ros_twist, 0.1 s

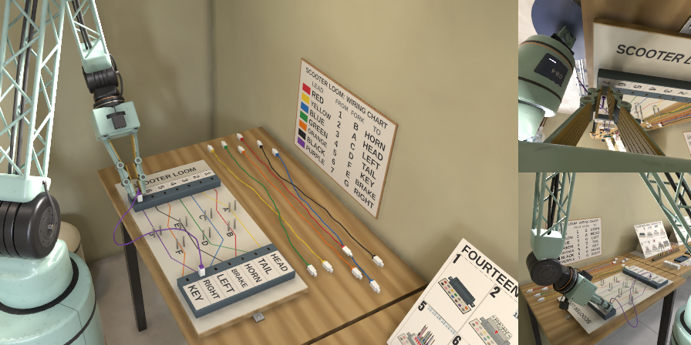R 420 -21 74, -41 -54 -74, 80 -60 0, 14. Camera -566 -784 1029, 75 30 -59, 39 -92 4

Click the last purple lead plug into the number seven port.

twist: {linear: {x: 0.000, y: 0.000, z: 0.000}, angular: {x: 0.00, y: 0.00, z: 0.00}}
gripper: {position: 0.025}
